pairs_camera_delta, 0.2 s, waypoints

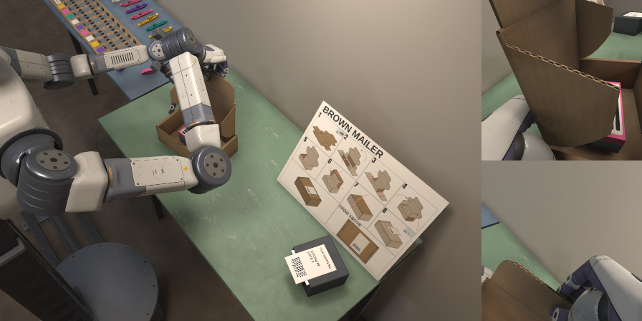R -92 -250 1274, 3 56 83, 62 -66 43, 0, tips 15 39 124, 21 53 125, 4 53 124, -13 52 122, -28 52 110. L -177 -162 1464, -6 91 41, -99 -10 7, 96, tips 15 12 123, 21 -104 125, 4 -107 125, -12 -107 122, -28 -104 102. Base. Camera 1927, 0 -59 -81

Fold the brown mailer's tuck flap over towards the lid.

R: position x=-2 y=+4 z=-2 rotation rx=+7.0 ry=+4.4 rz=-3.2 thumb thumb_x=+3 thumb_y=+24 thumb_z=-11 index index_x=-1 index_y=-14 index_z=-6 middle middle_x=+0 middle_y=-5 middle_z=-2 ring ring_x=+1 ring_y=-5 ring_z=-2 little little_x=+1 little_y=-3 little_z=-1 | L: position x=+0 y=+0 z=+0 thumb thumb_x=+0 thumb_y=+1 thumb_z=+0 index index_x=+0 index_y=-2 index_z=+0 middle middle_x=+0 middle_y=+0 middle_z=+0 ring ring_x=+0 ring_y=+0 ring_z=+0 little little_x=+0 little_y=+0 little_z=+0 | base forward=+0 left=+0 turn_left=+0.0
